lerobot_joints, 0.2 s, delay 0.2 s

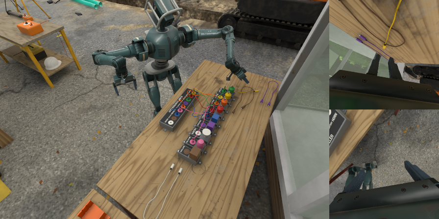R joints 134 75 -114 96 -77 107 -159, 399 -442 235, 0 0 -100, 0 -100 0, 110. L joints 108 47 -122 88 57 -79 -63, 590 423 111, 38 60 -70, -91 40 -15, 25. Torso joints 373. Base. Camera 1296 -569 988, -62 26 -74, 44 90 -4
{"right_j1.pos": 134.3, "right_j2.pos": 75.2, "right_j3.pos": -114.5, "right_j4.pos": 96.2, "right_j5.pos": -77.2, "right_j6.pos": 107.2, "right_j7.pos": -159.5, "right_grip.pos": 100, "left_j1.pos": 107.8, "left_j2.pos": 47.5, "left_j3.pos": -122.4, "left_j4.pos": 88.0, "left_j5.pos": 56.7, "left_j6.pos": -79.2, "left_j7.pos": -62.8, "left_grip.pos": 23, "t1.pos": 373.0, "forward.pos": 0.0, "left.pos": 0.0, "turn_left.pos": 0.0}

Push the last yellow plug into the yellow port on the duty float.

{"right_j1.pos": 134.3, "right_j2.pos": 75.2, "right_j3.pos": -114.5, "right_j4.pos": 96.1, "right_j5.pos": -77.2, "right_j6.pos": 107.3, "right_j7.pos": -159.5, "right_grip.pos": 100, "left_j1.pos": 100.6, "left_j2.pos": 48.5, "left_j3.pos": -122.7, "left_j4.pos": 82.2, "left_j5.pos": 48.1, "left_j6.pos": -71.8, "left_j7.pos": -74.8, "left_grip.pos": 23, "t1.pos": 372.4, "forward.pos": 0.1, "left.pos": -0.1, "turn_left.pos": 0.0}
